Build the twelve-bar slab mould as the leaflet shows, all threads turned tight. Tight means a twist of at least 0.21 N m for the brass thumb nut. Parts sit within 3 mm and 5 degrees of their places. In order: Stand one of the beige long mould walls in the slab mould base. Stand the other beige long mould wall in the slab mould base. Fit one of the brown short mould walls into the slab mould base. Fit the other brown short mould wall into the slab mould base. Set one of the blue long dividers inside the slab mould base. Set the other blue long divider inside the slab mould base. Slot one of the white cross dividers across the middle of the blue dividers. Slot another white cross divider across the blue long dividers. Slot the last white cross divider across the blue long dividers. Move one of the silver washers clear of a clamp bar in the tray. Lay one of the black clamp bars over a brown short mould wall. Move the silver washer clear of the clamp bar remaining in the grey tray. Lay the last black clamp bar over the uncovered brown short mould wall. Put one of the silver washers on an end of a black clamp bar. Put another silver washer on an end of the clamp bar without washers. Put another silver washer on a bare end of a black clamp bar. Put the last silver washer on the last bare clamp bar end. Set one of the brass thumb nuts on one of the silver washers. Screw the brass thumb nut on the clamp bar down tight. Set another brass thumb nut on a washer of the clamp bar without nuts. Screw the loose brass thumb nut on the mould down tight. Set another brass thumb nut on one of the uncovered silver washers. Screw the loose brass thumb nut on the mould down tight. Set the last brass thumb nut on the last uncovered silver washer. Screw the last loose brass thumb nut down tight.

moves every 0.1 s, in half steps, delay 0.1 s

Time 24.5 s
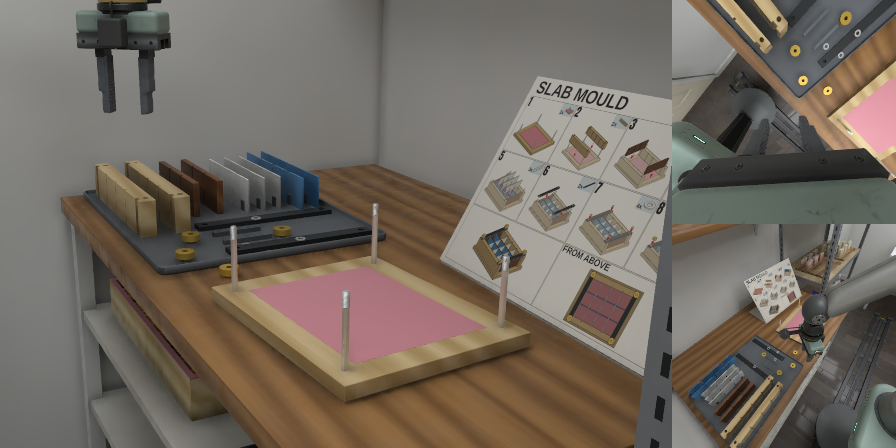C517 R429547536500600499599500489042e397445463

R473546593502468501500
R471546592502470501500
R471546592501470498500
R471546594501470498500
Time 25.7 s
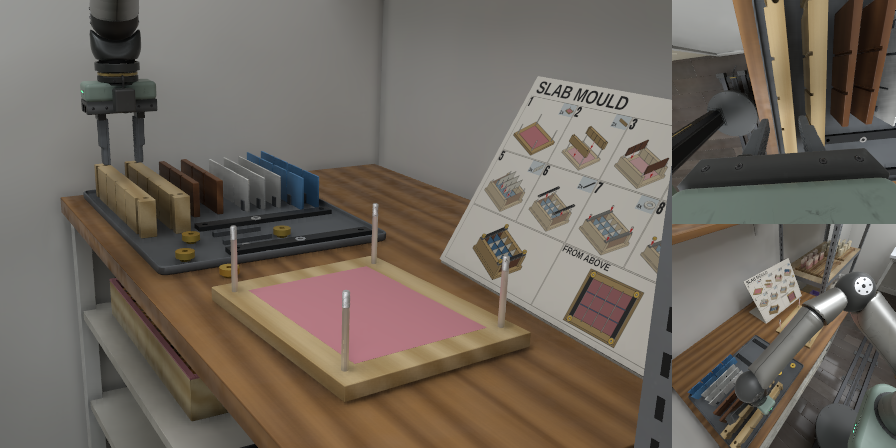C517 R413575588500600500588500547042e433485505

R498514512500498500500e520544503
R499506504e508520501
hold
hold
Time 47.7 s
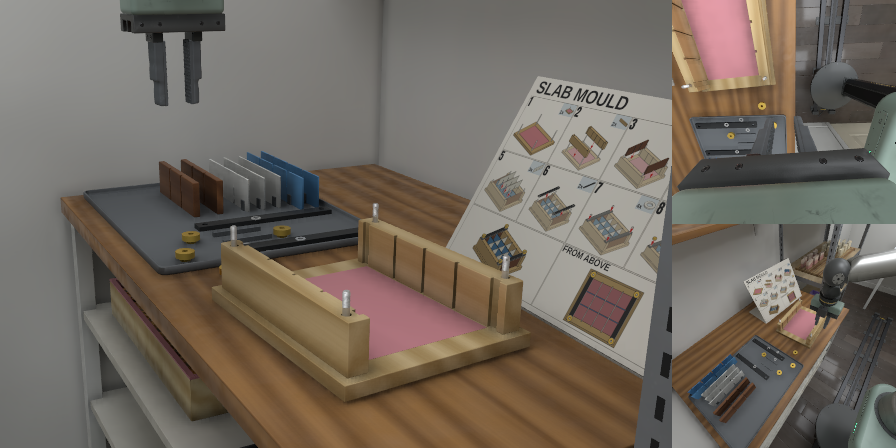C517 R451536501501600500415501447028e402465426

R487496501e494498498
R496498500
hold
hold
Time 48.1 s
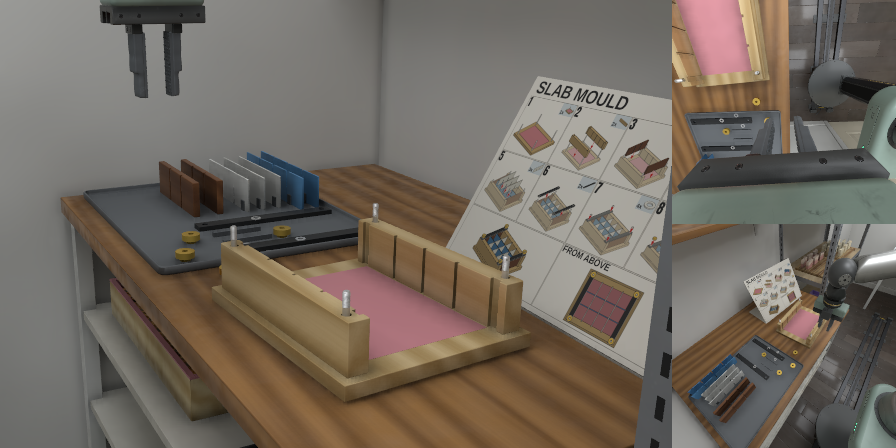C517 R447534502500600500415500447028e399464425

hold
R500496500500502500500
R500486500501502496500
R499474502502502494500
R499460504504504491500e466474506
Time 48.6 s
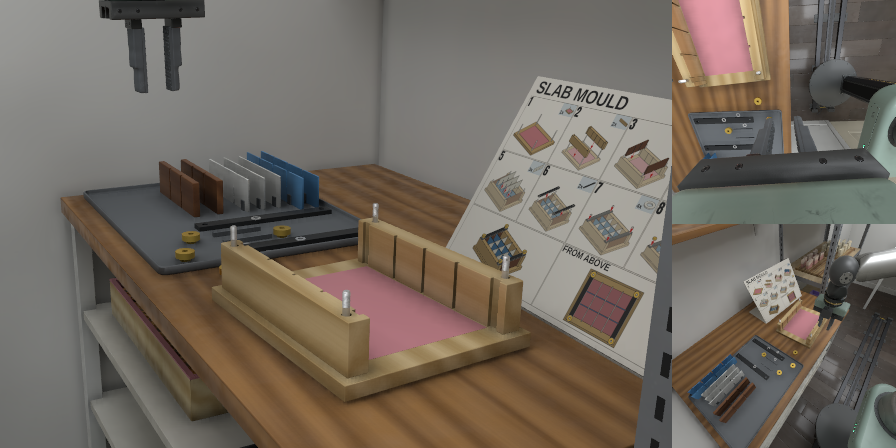C517 R447531502502600501415503448028e397462425

R497446507504504489500e451462511
R492436510505504487500e443458515
R491432514504506484500e437456519
R485428522505506482500e430452527
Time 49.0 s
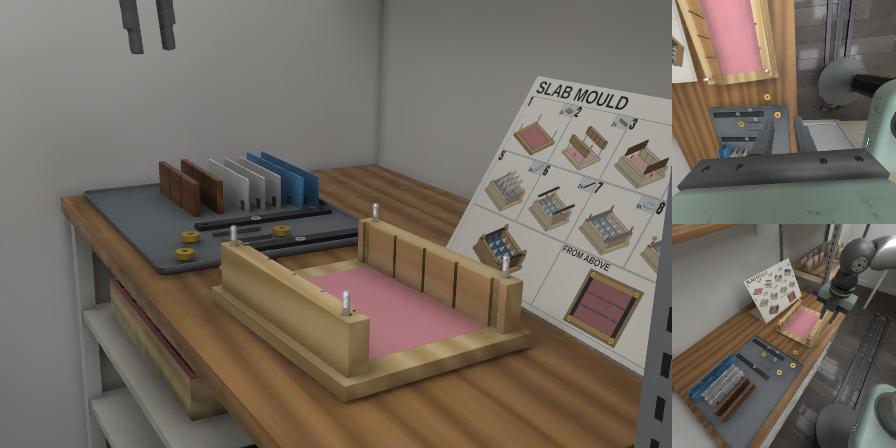C517 R446517504513599505414513452028e385453428

R480428531503504482500e425450540
R476432540500502483500e423450552
R472442551499500485500e426452564
R470454561499500487500e431454574
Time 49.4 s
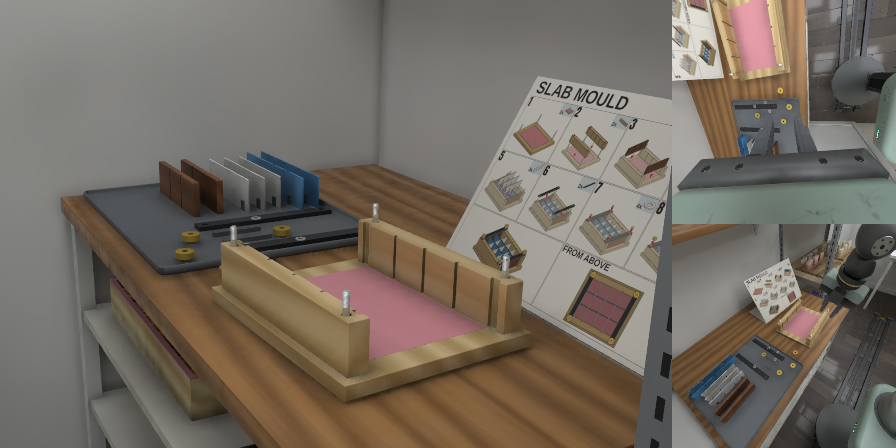C517 R440502513526596505415525453028e368442439

R471472570496500488500e439458586
R474492580495498492500e450466597
R476512585495496496500e463472604
R481532585496496500500e479480605
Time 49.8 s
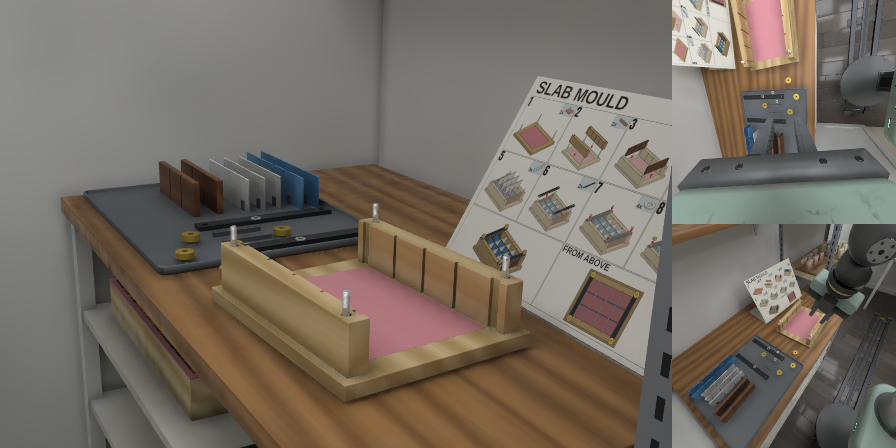C517 R434500530532595502418529451028e356434460

R486550582493496506500e494488605
R489566579495498509500e510496604
R489576575496498511500
R490584565498498516500
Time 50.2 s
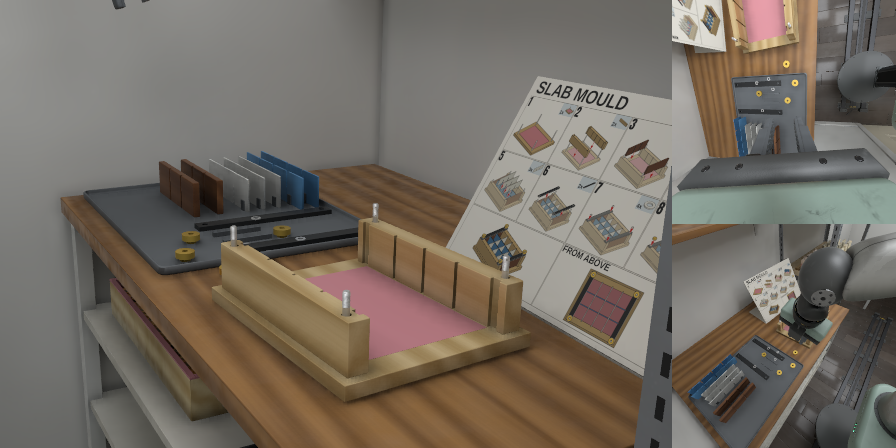C517 R431514547526596498417522449028e358433483

R491586558500500517500e539512577
R492586548500502517500e546516565
R492580538502502518500e548518553
R491572535504502519500e546518543
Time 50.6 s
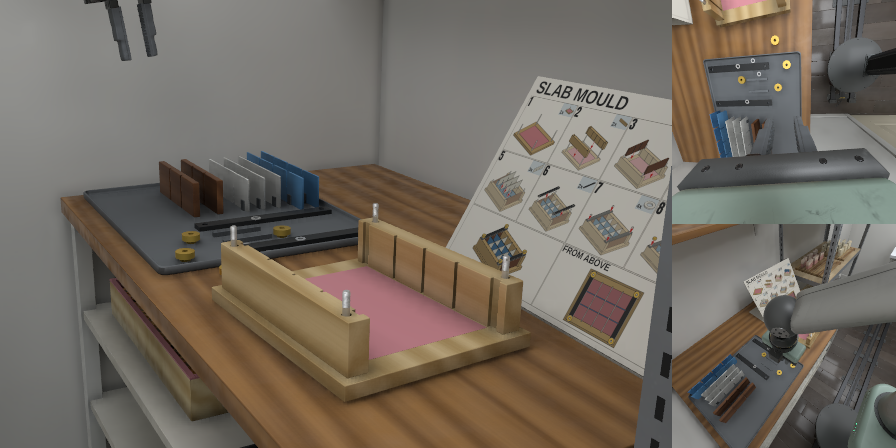C517 R429533559513599497414510449028e367436499

R492562527502502516500e542518535
R492550521503502514500e536514524
R492538516505502510500e528512517
R494528511502502507500e519508512
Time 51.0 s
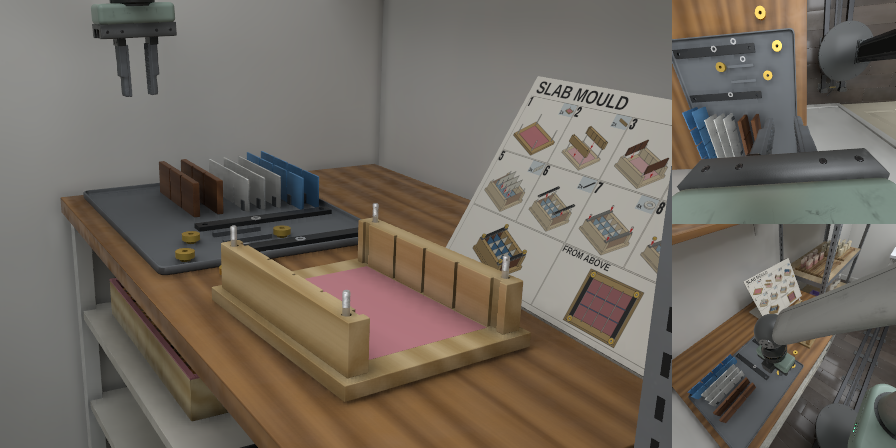C517 R427545564502600500413501451028e375440505

R496516505500502504500
hold
hold
hold
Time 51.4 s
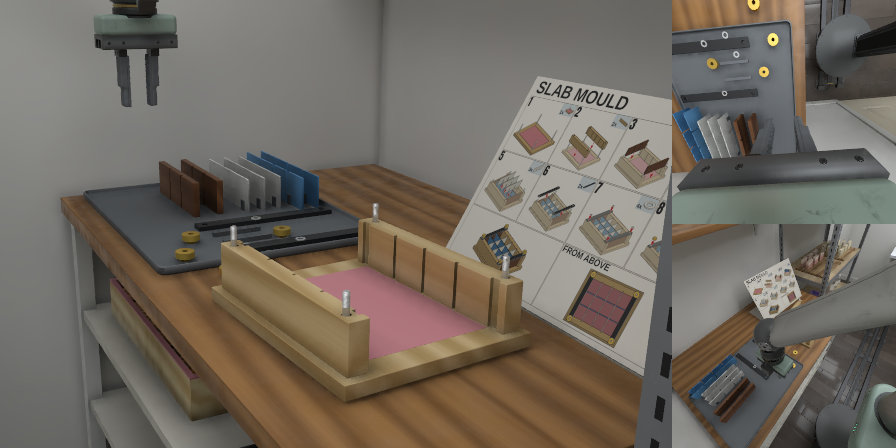C517 R427547565500600500413500451028e377440506

hold
R503506514
R508516531
R516530553
R522538572
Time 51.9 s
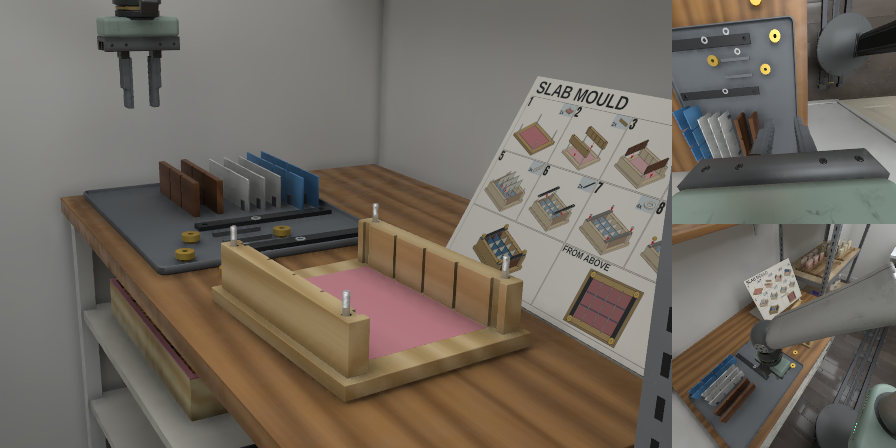C517 R428549569500600500413500451028e380443512

R524544584
R522548588
R524548588
R524548588
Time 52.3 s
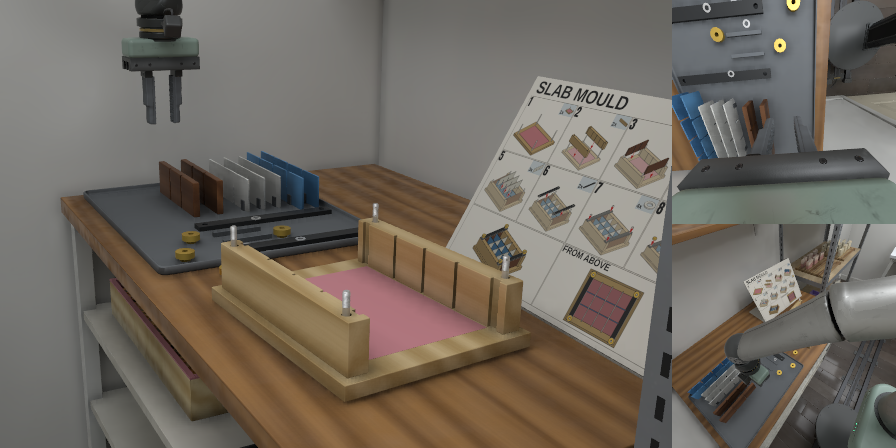C517 R433559588500600499413499451028e389455528

R524546584503500499500
R521544579
R519540569
R516538560
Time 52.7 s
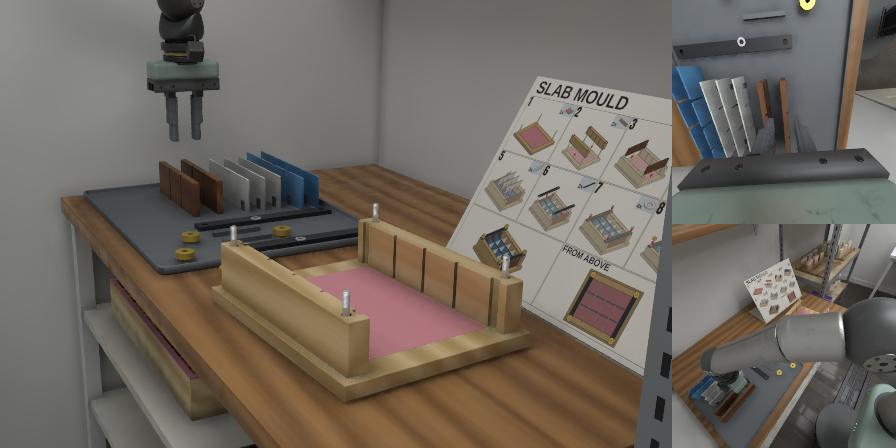C517 R438569606500600500413500451028e394470541

R513532545
R511526532
R507518520
R503512510
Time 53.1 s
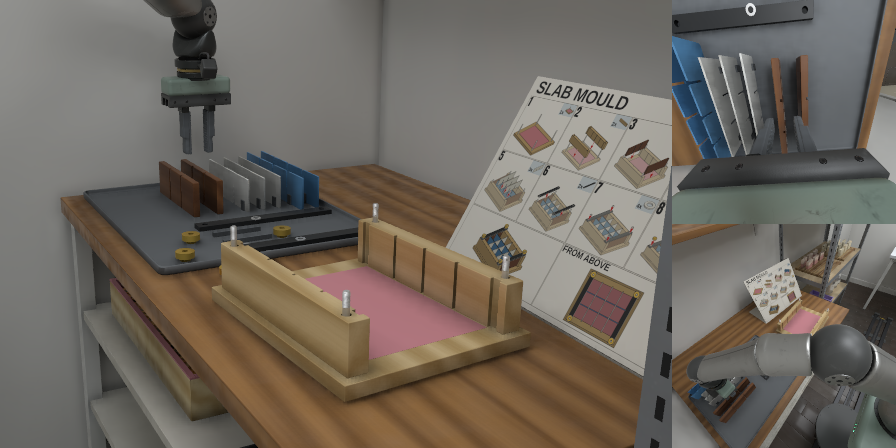C517 R440575615500600500413500451028e396478546

R500506504
hold
hold
hold
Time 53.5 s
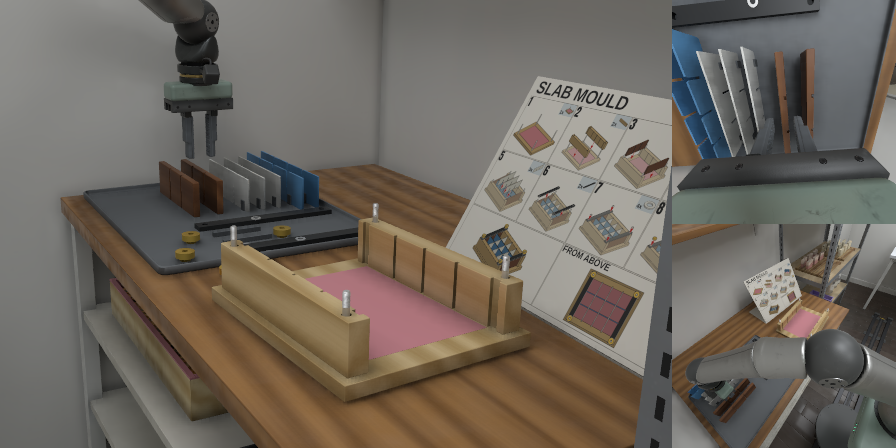C517 R440577616500600500413500451028e397480547

R500510500
R500522500
R500530500
R498532499
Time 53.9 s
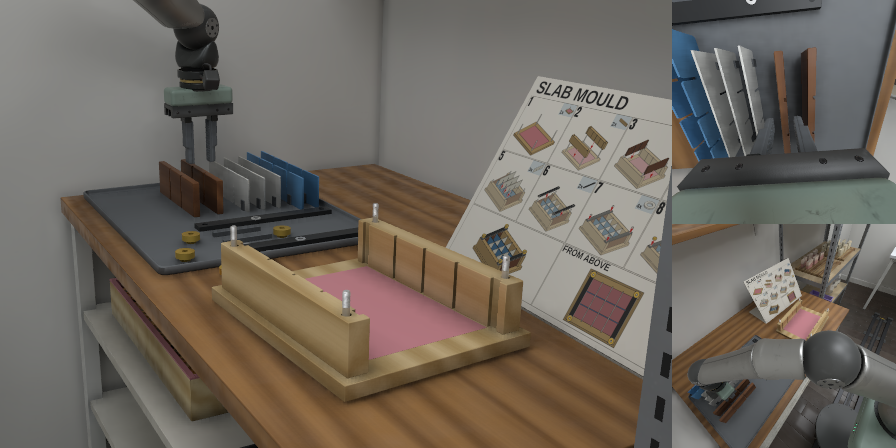C517 R440581616500600500413500451028e397482548

R498532499
R500528500
R500522500
R500514500
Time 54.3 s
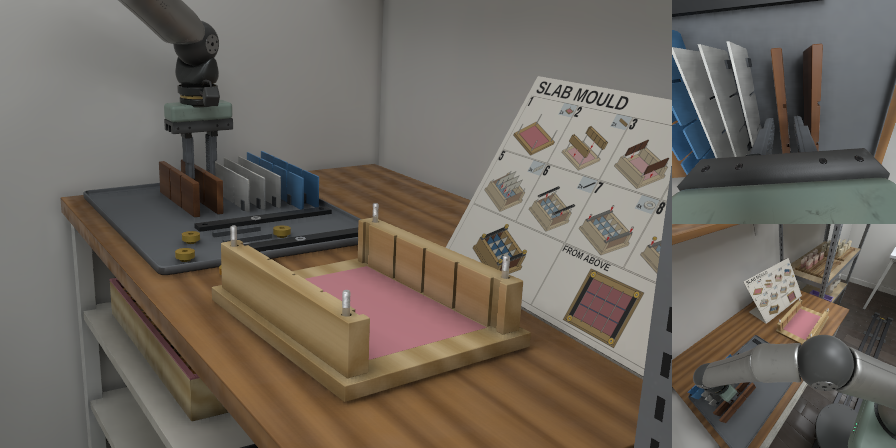C517 R440587616500600500413500451028e398485549

R500506500
hold
hold
R499500502500500500472
hold
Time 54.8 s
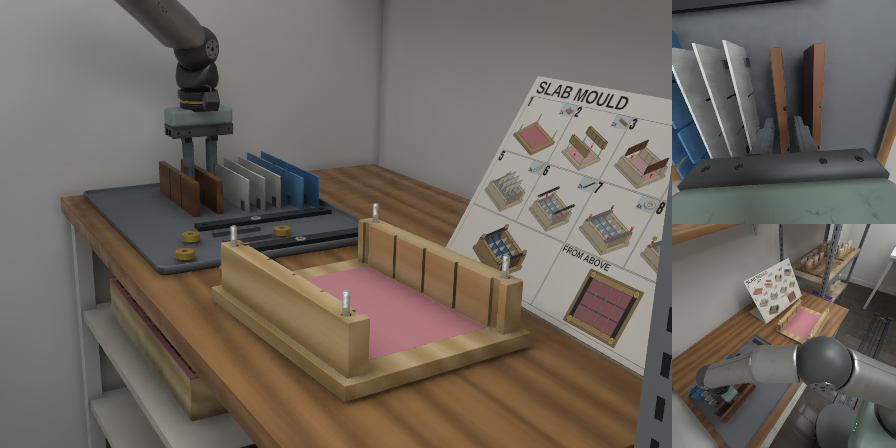C517 R440588616500600500413500451028e398485549

R500500500
hold
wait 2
R500484500
R500462500
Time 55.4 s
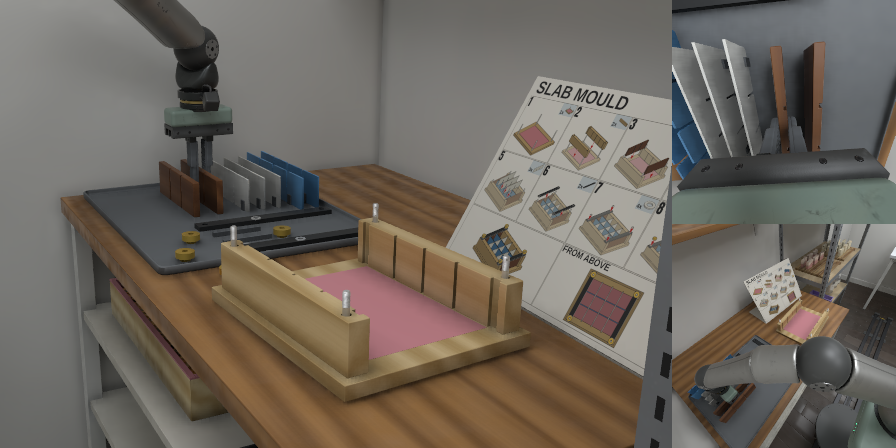C517 R440588616500600500413500451011e398484549

R500434500
R501414498e496462477
R505406491500496500500
R513410477500490500500
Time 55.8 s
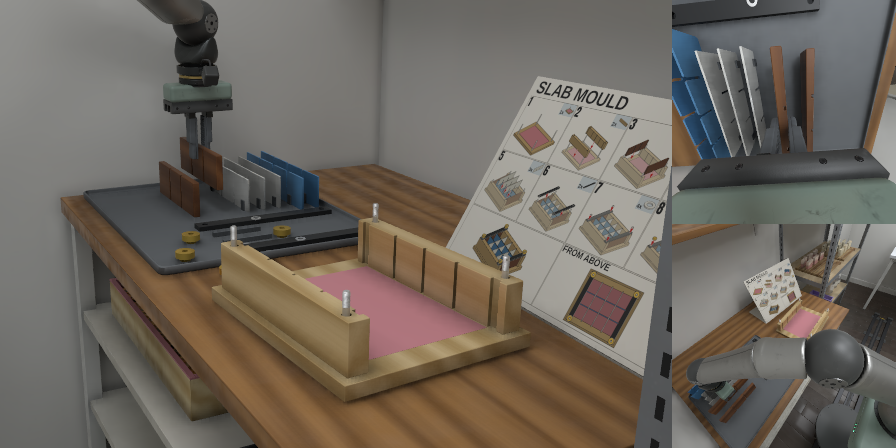C517 R440572616500600501413501451011e396476544

R522426453499478502500
R533442431499468502500
R542464413500462500500
R544482406498460499500
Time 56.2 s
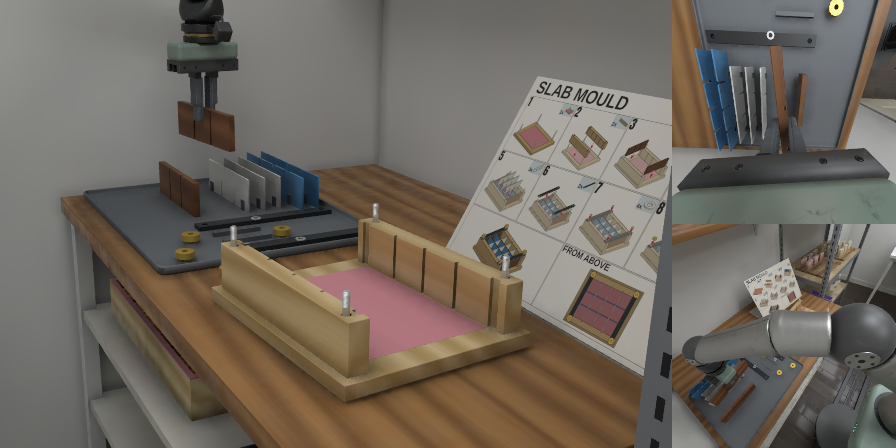C517 R446557604500600501424500435011e398465533

R545492404498458499500
R548498403500456500500
R546500402500456500500
R546500402500458500500
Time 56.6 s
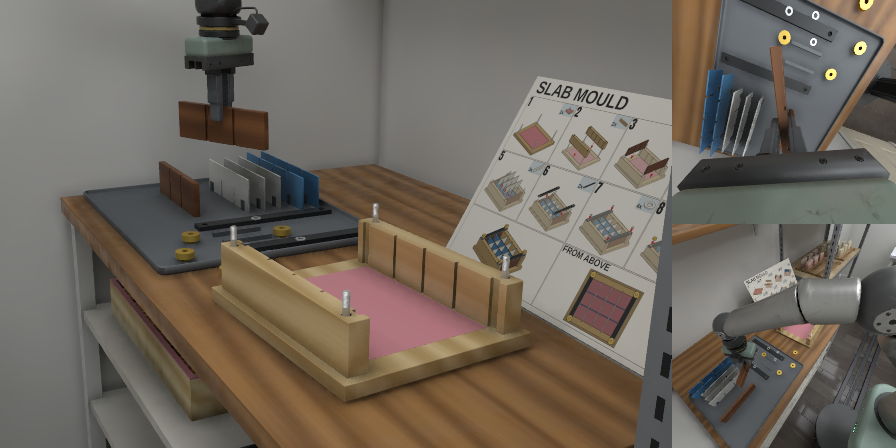C517 R457556582500600501449501414011e402458519

R545498404499458502500
R548500403497456501500
R548500403498456499500
R546498402500458500500
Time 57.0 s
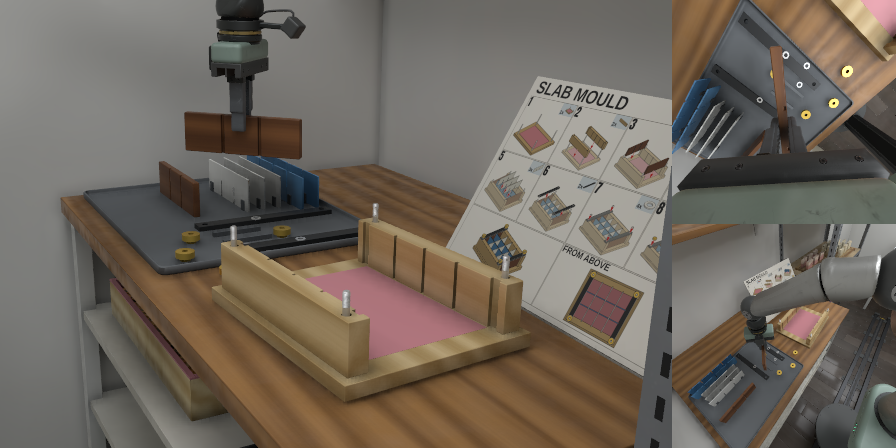C517 R467556561500600500480500402011e406455507

R546500402500458500500e521496439
R547500404500456500500
R546500402500456500500
R545500404500456500500
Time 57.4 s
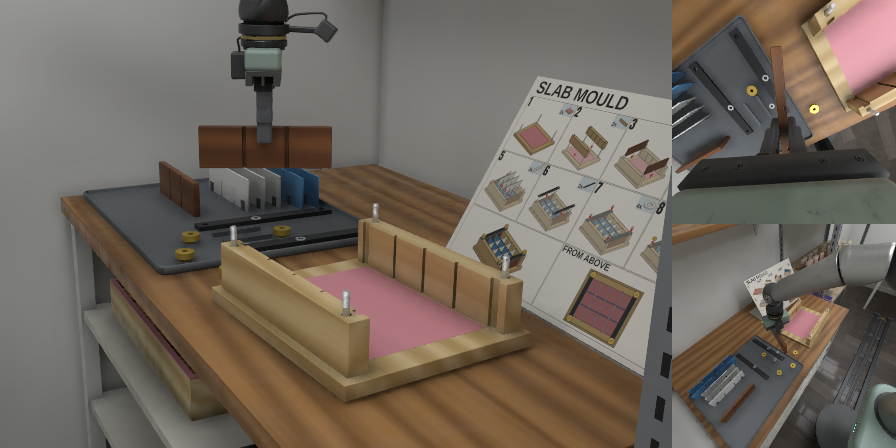C517 R478556539500600500514500401011e411455494

R546504406500458500500
R545510410500460500500
R537518420498464499500
R531526435498470499500
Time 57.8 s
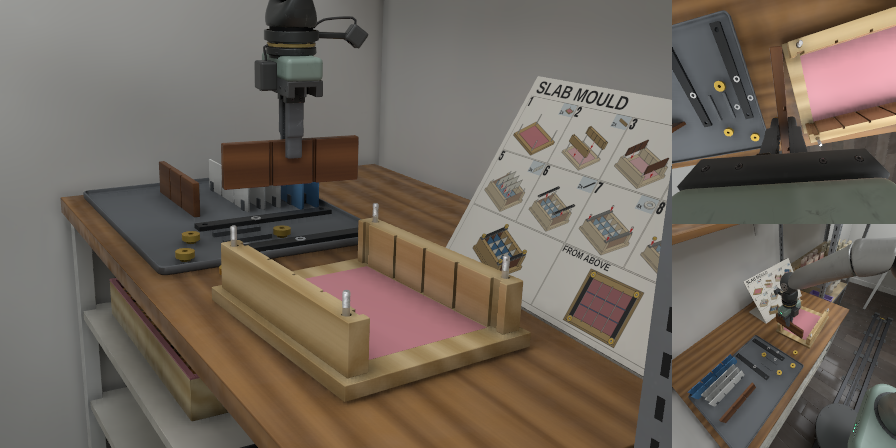C517 R488557518500600500544500410011e415457484

R519534462500482500500
R508540486
R501532498
R500520500
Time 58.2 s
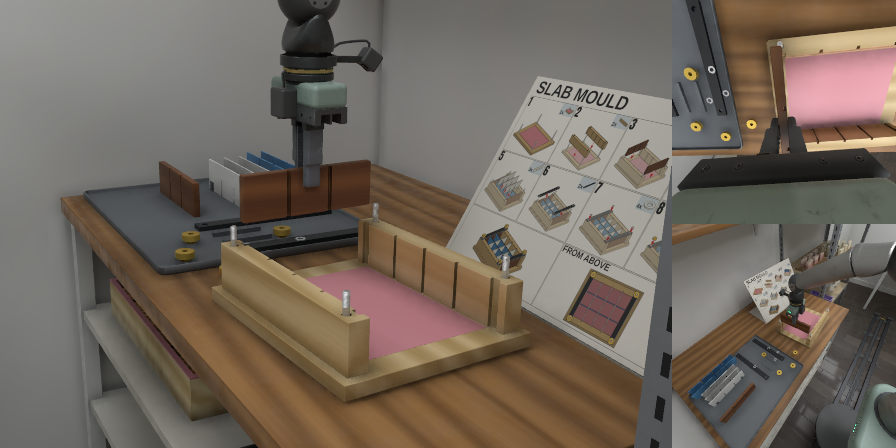C517 R491565511500600500554500416011e419461482

hold
hold
hold
R500500500500498500500
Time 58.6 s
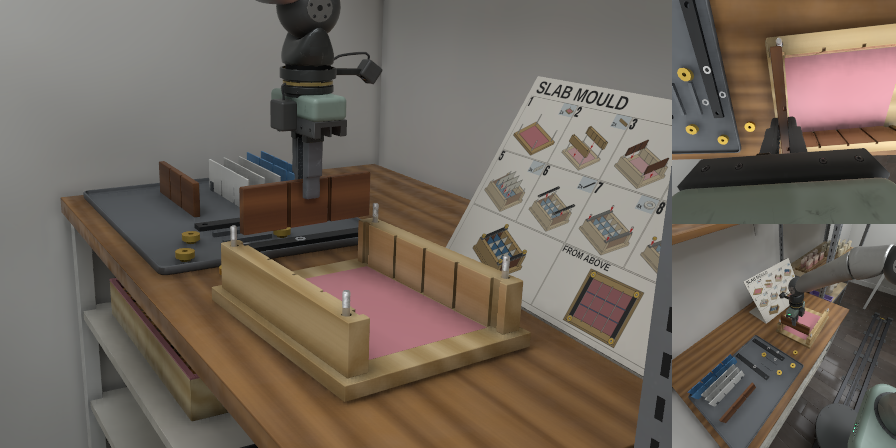C517 R491567511500600500553500415011e420461482

hold
hold
hold
R501506498
R502512494500502500500
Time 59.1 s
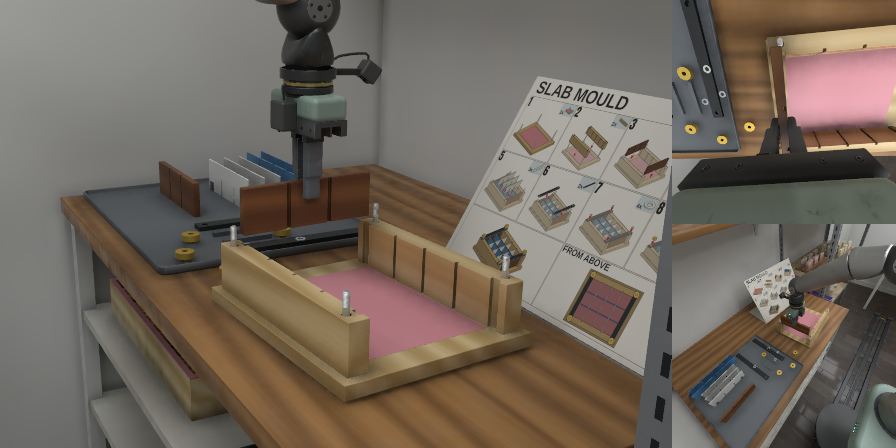C517 R491567511500600500554500416011e420461482

R502514494
R501512498
R500516500
R500522500
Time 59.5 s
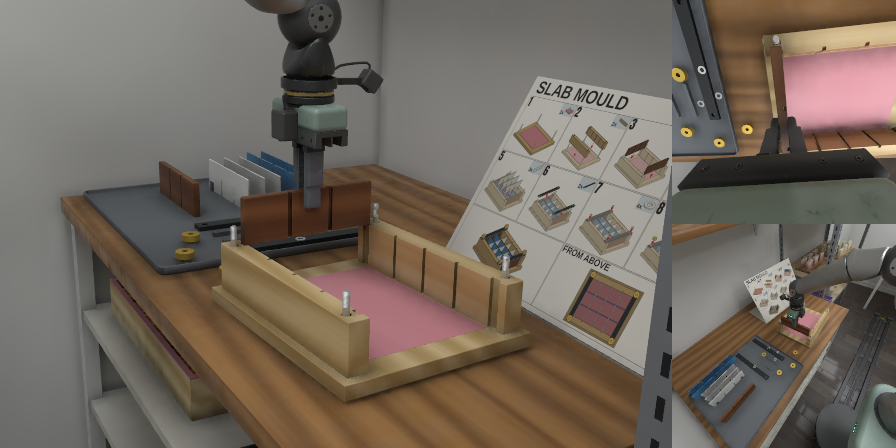C517 R492571510500600500554500416011e421463482

R500534500
R500544500
R500548500
R500542500
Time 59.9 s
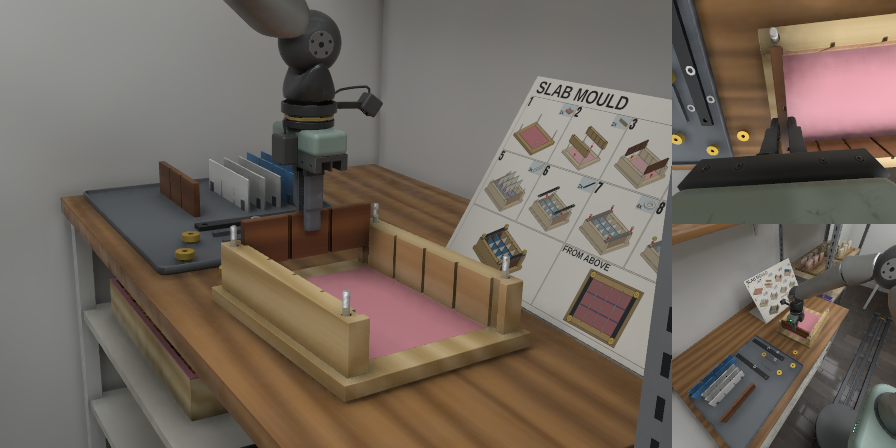C517 R492580510500600500554500416011e425467483

R500530500
R500518500
hold
hold
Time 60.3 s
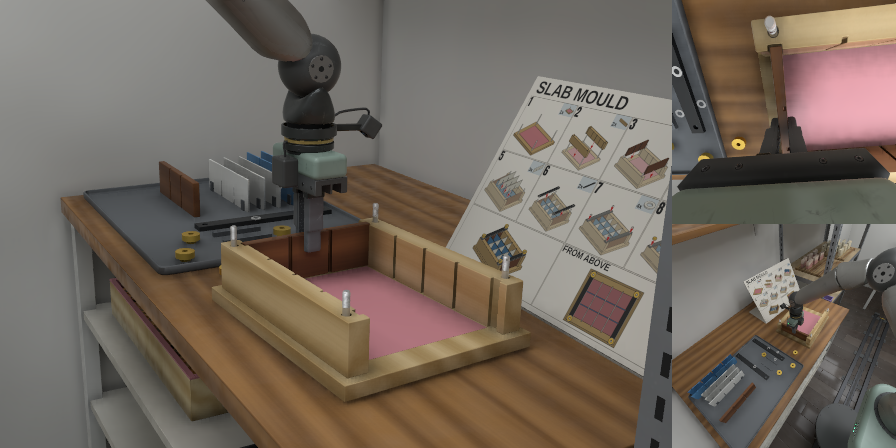C517 R492584510500600500554500416011e427469483

hold
R500500500500500500513
hold
hold
hold
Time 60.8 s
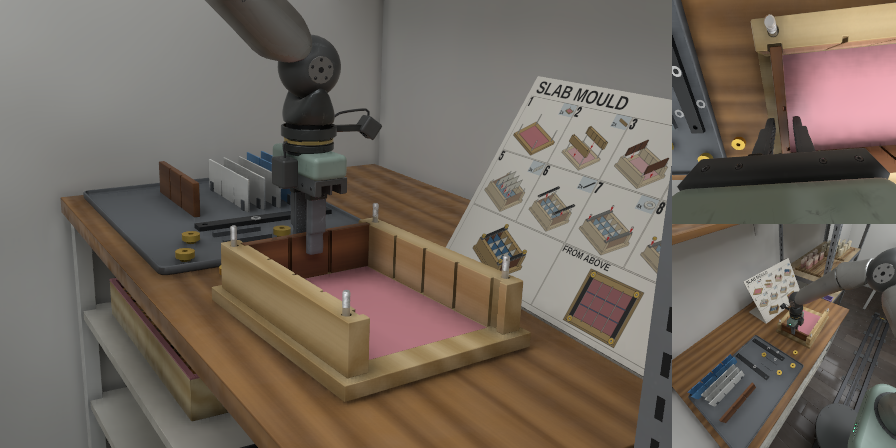C517 R492584510500600500554500416024e427469483

R500490500
R500474500e491486490
R493458512500494500504
R481446533500486500500
